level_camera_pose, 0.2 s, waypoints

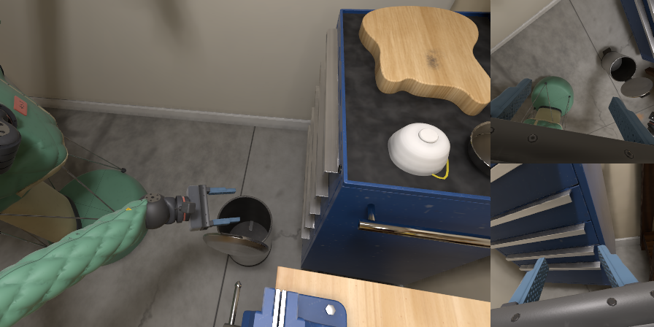R -81 671 297, 92 35 19, 14 18 -97, 71. L -287 252 895, 0 100 0, 57 0 -82, 110. Camera 1466, -6 84 54, 100 7 0
R480668324592535519514518403071 L428563474500600500557500418110

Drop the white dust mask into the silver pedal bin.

R483654328591539516511516402076
